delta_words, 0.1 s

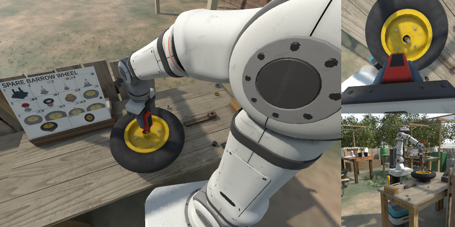R -100 451 363, 0 100 0, 42 0 91, 42. Base. Head -7 49. Camera 757, 0 75 66, 100 0 0

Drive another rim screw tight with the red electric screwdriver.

R right 2 down 15 near 3 close 10
